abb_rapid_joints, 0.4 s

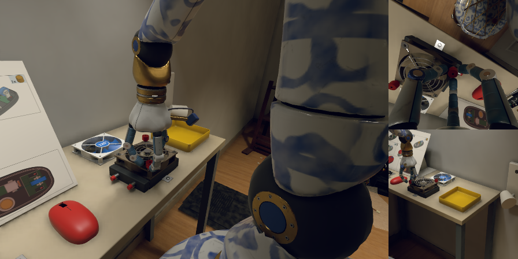R joints 39 6 8 131 -2 44 -108, 334 -168 76, 0 -1 -100, 19 98 -1, 26, tips 0 -22 146, 18 10 146, -18 11 147. Torso joints 423. Base. Camera 132 204 342, 25 -89 -38, -94 -31 11
MoveAbsJ [38.7,5.6,7.9,130.5,-1.9,43.6,-108.4], vmax, fine, tool0;
g_MoveTo 26.2;
Set_thumb [0.0,-21.5,146.4];
Set_index [18.0,10.5,146.2];
Set_middle [-18.1,10.5,146.6];
Set_torso [423.1];
Set_base [0.0,0.0,0.0];

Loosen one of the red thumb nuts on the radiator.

MoveAbsJ [34.4,5.6,3.2,130.3,-0.9,43.9,-53.9], vmax, fine, tool0;
g_MoveTo 26.1;
Set_thumb [0.0,-21.6,146.4];
Set_index [18.6,9.9,146.1];
Set_middle [-18.2,10.7,146.7];
Set_base [0.2,-0.1,0.0];
